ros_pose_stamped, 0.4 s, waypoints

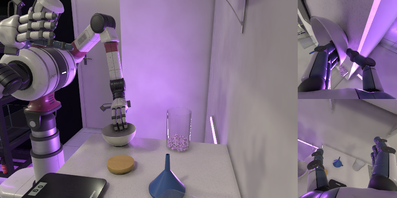R 438 -430 465, 98 20 -9, 22 -89 40, 126, tips 0 -75 145, 23 74 147, 0 74 147, -23 74 147. L 478 -56 45, 27 -65 -71, 1 74 -67, 0, tips 0 4 142, 23 -15 147, 0 -10 147, -23 -15 146. Camera 782 -1002 487, -18 94 -29, 98 18 0
right_pose: {position: {x: 0.4380, y: -0.4304, z: 0.4646}, orientation: {x: 0.705, y: 0.223, z: 0.670, w: 0.070}}
right_gripper: {position: 0.1261}
right_thumb: {thumb_x: 0.0000, thumb_y: -0.0753, thumb_z: 0.1451}
right_index: {index_x: 0.0230, index_y: 0.0736, index_z: 0.1467}
right_middle: {middle_x: 0.0000, middle_y: 0.0736, middle_z: 0.1467}
right_ring: {ring_x: -0.0230, ring_y: 0.0736, ring_z: 0.1467}
left_pose: {position: {x: 0.4779, y: -0.0558, z: 0.0446}, orientation: {x: -0.045, y: 0.924, z: -0.359, w: 0.126}}
left_gripper: {position: 0.0000}
left_thumb: {thumb_x: 0.0000, thumb_y: 0.0042, thumb_z: 0.1418}
left_index: {index_x: 0.0230, index_y: -0.0147, index_z: 0.1468}
left_middle: {middle_x: 0.0000, middle_y: -0.0102, middle_z: 0.1467}
left_ring: {ring_x: -0.0230, ring_y: -0.0154, ring_z: 0.1461}

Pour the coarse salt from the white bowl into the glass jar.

right_pose: {position: {x: 0.4376, y: -0.4304, z: 0.4646}, orientation: {x: 0.704, y: 0.222, z: 0.670, w: 0.070}}
left_pose: {position: {x: 0.4773, y: -0.0566, z: 0.0434}, orientation: {x: -0.044, y: 0.924, z: -0.359, w: 0.127}}
left_thumb: {thumb_x: 0.0000, thumb_y: -0.0068, thumb_z: 0.1363}
left_index: {index_x: 0.0230, index_y: -0.0062, index_z: 0.1438}
left_middle: {middle_x: 0.0000, middle_y: -0.0017, middle_z: 0.1437}
left_ring: {ring_x: -0.0230, ring_y: -0.0084, ring_z: 0.1436}
